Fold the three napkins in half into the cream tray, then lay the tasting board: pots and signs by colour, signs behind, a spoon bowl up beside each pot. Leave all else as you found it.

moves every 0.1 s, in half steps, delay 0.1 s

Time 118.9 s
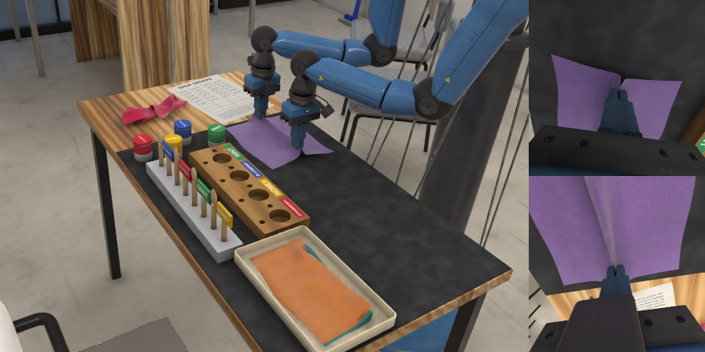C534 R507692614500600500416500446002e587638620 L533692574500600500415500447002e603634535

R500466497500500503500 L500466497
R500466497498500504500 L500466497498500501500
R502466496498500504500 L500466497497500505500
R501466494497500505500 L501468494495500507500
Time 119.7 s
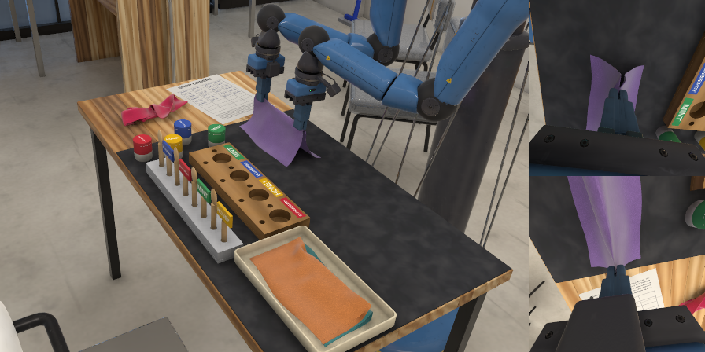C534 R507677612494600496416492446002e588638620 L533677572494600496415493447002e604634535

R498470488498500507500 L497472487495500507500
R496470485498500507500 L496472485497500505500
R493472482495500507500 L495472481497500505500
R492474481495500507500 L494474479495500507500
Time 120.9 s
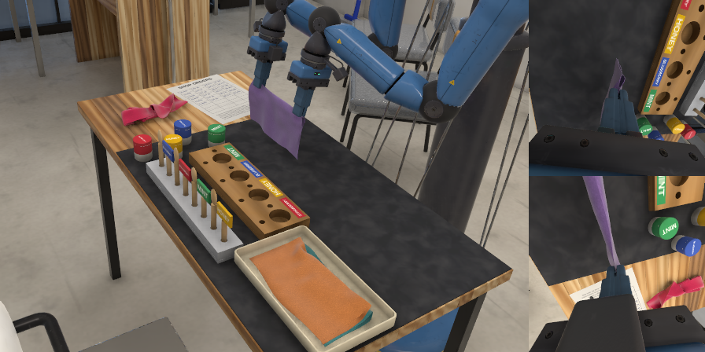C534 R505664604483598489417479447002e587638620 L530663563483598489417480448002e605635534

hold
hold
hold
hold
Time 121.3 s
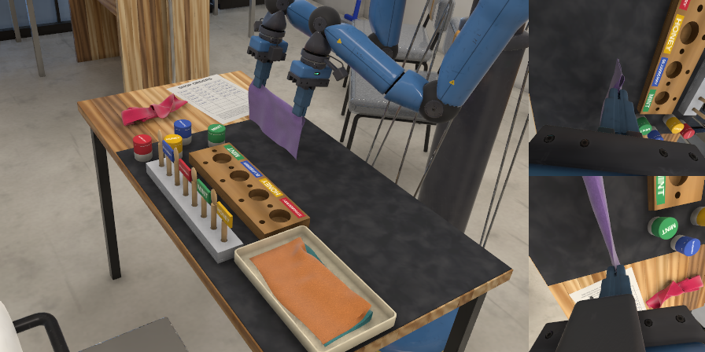C534 R505664603482598489418479447002e588638620 L530663563482598489417479448002e605635534

hold
hold
hold
R502498499498500501500 L500498497
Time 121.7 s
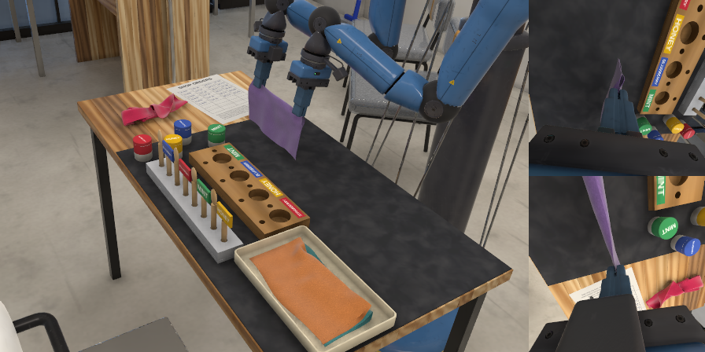C534 R505664603482598489418479447002e588638620 L530663563482598489417479448002e605635534

R501496494 L501496494
R500494487498500504500 L501494489498500504500
R501490482498500504500 L501490482497500505500
R501486476497500505500 L500486474497498505500
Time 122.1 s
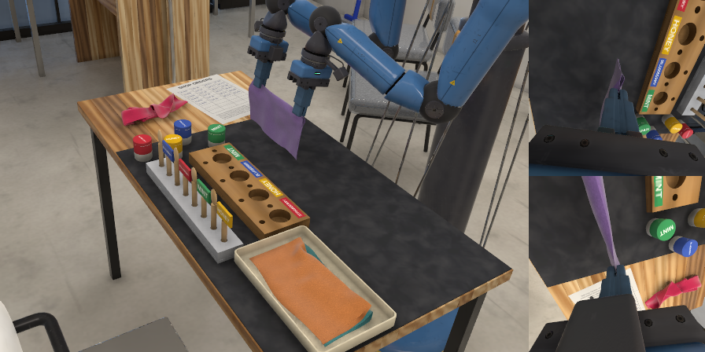C534 R505663602481597488418477448002e588638620 L530662562481597488417478448002e606635533

R499484470495500507500 L501484469495498507500
R500482462493500508500 L502482460493500508500
R501478456492500509500 L501480456495500509500
R503478452495500509500 L503482452495500509500
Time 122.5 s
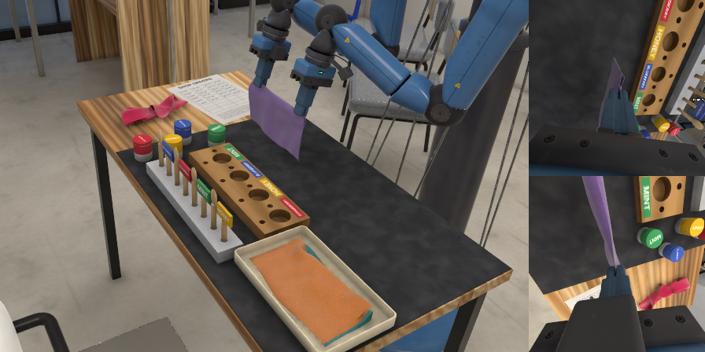C534 R505660595476596485419472449002e589638621 L530659555476596485419472449002e609636531

R503482449495500509500 L503484449495500509500
R504486448493500508500 L505486445495500507500
R506490447495500507500 L505490445495500507500
R506492444497500505500 L506494444495500507500
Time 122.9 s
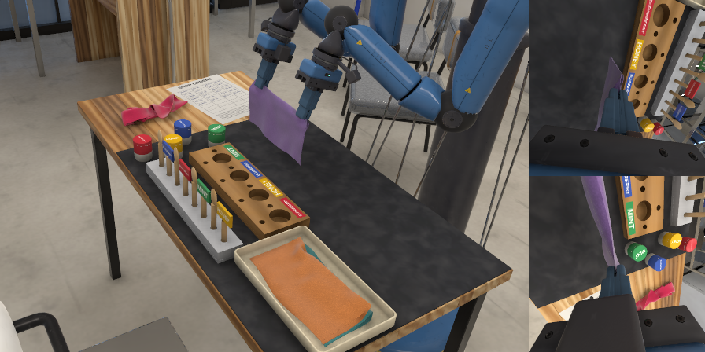C534 R506656584470593481421464450002e589638622 L531655544470594482421465450002e614637527

R508496440497500505500 L508496440
R510498436495500504500 L510498436497498502500
R513498433495500504500 L513498433497498505500
R515496429 L515498429497500505500
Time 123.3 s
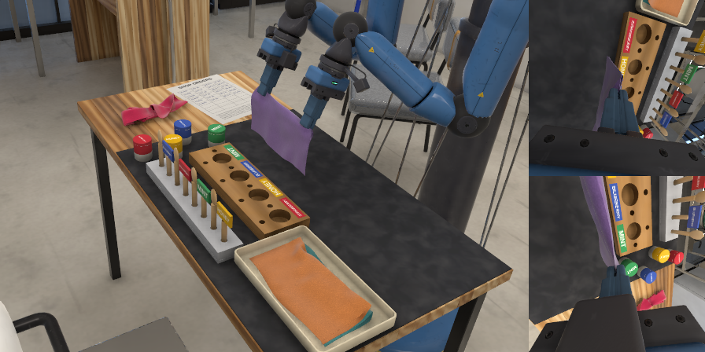C534 R508655571466592479422460451002e586638622 L533654530467592479422461451002e620638523

R515496426498500504500 L517498425495500504500
R519498424498500504500 L517496422495500504500
R519498421495500504500 L519498421497500505500
R519498421 L520498420
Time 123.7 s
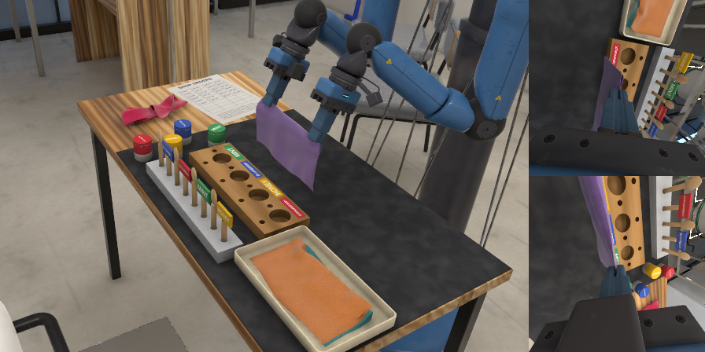C534 R511654554464590477423457452002e581638618 L536654514464590477424457452002e628638521

R520498420498500504500 L522498419497500502500
R521498417498498504500 L521498417495500504500
R519498418497498502500 L521498417
R519498418497500502500 L519498418497498502500
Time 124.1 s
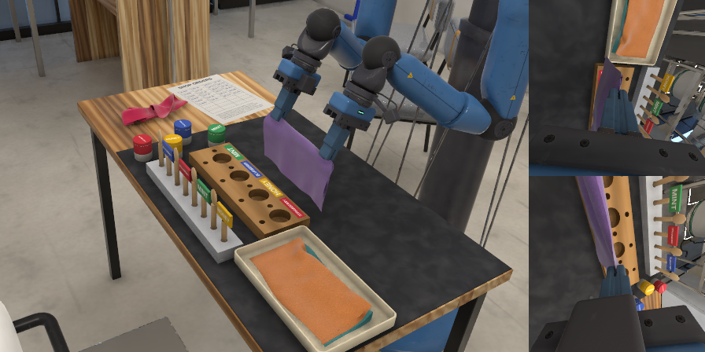C534 R516654536461589475425454453002e577638610 L541654496461589476425455453002e633638522

R519498418 L519498418497498502500
R517498422498500501500 L518498419497500502500
R516500424497500502500 L516498421497500502500
R514500425 L515498422497498502500
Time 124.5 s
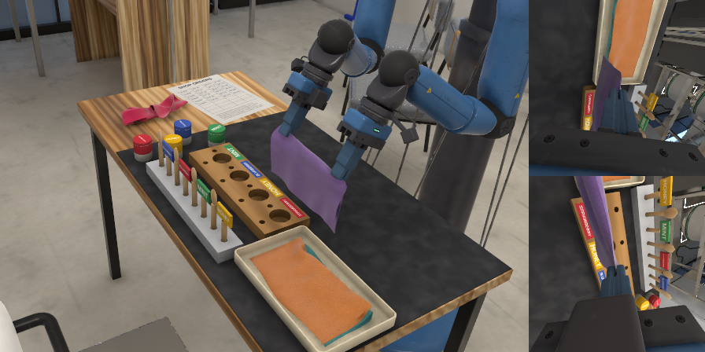C534 R520653518460588474426452453002e573636599 L545653478460588475425453453002e632638524

R513498426498500501500 L514498425
R510498428 L511498430498500501500
R508498433500500503500 L509500434498500501500
R504498438 L506498437
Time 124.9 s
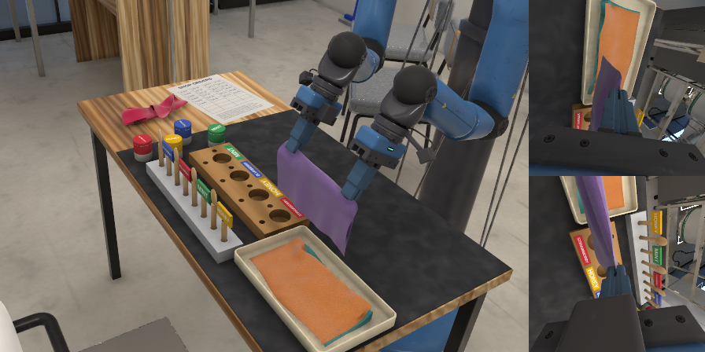C534 R523653501459587474426451454002e571632587 L548653461458587474426451453002e627638521

R501498443 L502498442
R497500448 L498500446
R494500451 L494500448
R487500452 L490500449498500501500
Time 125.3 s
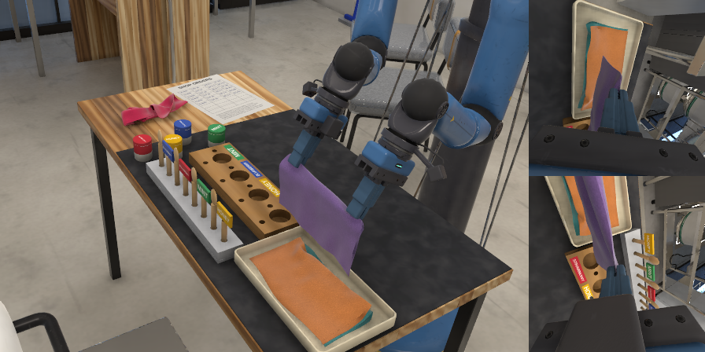C534 R523653488458587474427450454002e570626576 L549653447458587474427451453002e622638515

R483500450 L484500448
R479502448 L479502448
R474504449 L476504447
R471506451 L474506449
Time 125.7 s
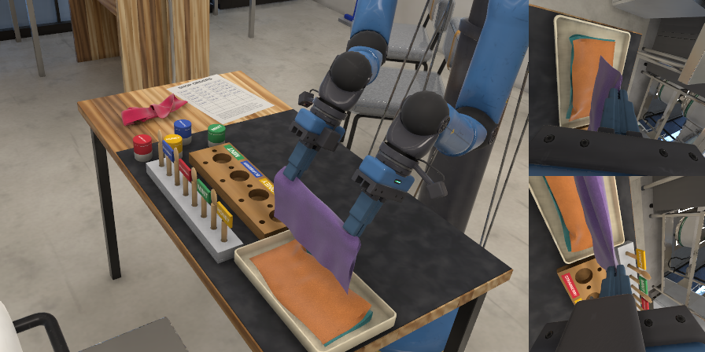C534 R520654476458587474427450454002e567620566 L545654436458587474427450454002e616636507

R471506451 L474506452
R474506457 L475506456
R474508464 L477506462
R479510473 L480506472
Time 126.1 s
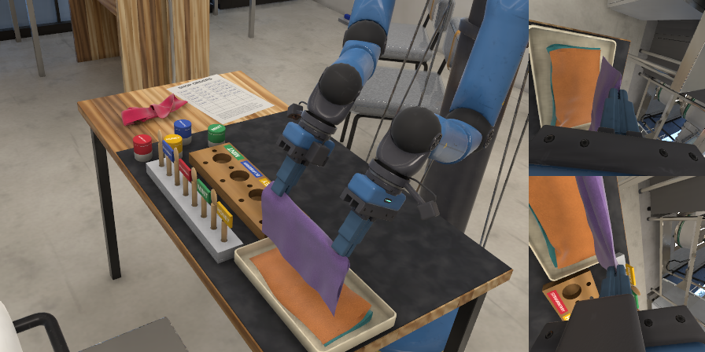C534 R514655465458587474427450454002e563610557 L539656425458587474427450453002e610634499

R482510481 L485508481
R487510490 L488510489
R491512495 L492512493
R493516498 L493516495
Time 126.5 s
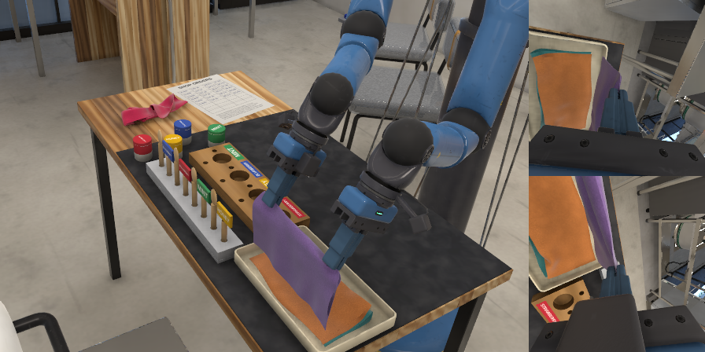C534 R510658460458587474427450454002e560604552 L536658420458587474427450454002e607632495

R493516498 L495516497
R496518498 L496518498
R497518500 L497516500
R498514501 L500514500
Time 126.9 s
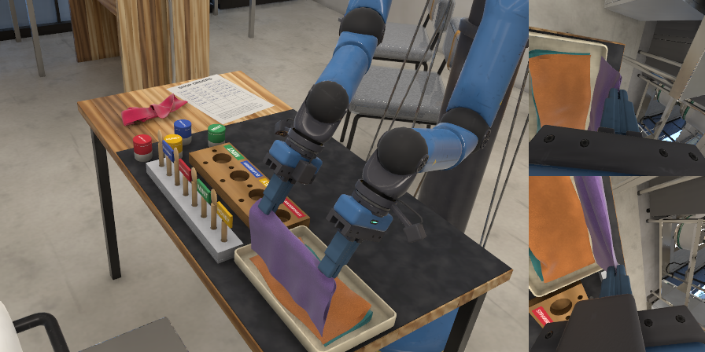C534 R509662459458587473427450454002e559602550 L534662419458587474427450454002e607632495

R500508500 L500510500
R500506500 L500506500
hold
L502502499
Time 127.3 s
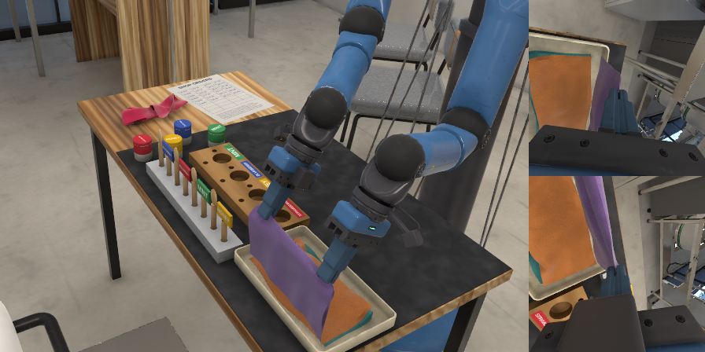C534 R509664459458587473427450454002e559601550 L534664419458587474427450454002e607632496

hold
hold
hold
hold
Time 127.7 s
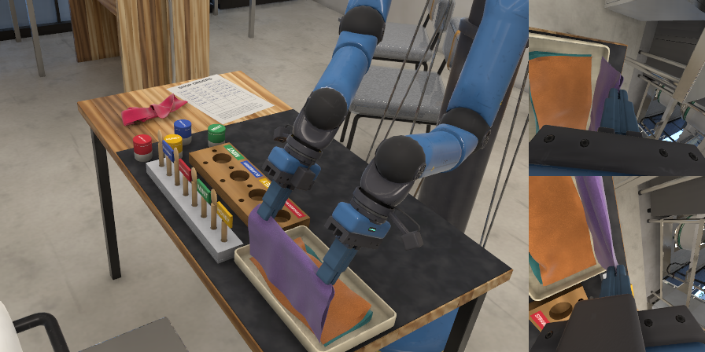C534 R509664459458587473427450454002e559601550 L534665419458587474427450454002e607632496

hold
R501502502 L501500502
R500506503 L500504503
R501510504 L501508504
R499512506 L502512506
R501516507500498500500 L502518506
